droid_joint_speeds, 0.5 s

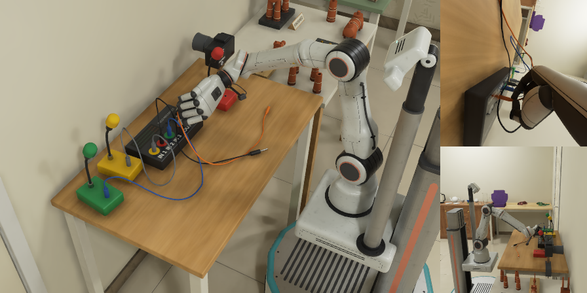R joints 11 11 110 57 82 148, 671 126 87, 81 39 -44, -41 91 5, 0, tips 18 59 153, 27 74 156, 9 64 89, -15 61 80, -31 59 72. Torso joints 245. Base. Camera -145 1281 1266, 35 -64 -69, -88 -48 0

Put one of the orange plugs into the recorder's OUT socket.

[0.00, -0.01, -0.01, -0.01, 0.00, 0.02, 1.00, -0.010, -0.066, 0.030, -0.014, 0.066, 0.032, 0.000, -0.003, 0.029, 0.000, -0.004, 0.015, 0.003, -0.008, 0.016, 0.002, 0.000, 0.000, 0.000]
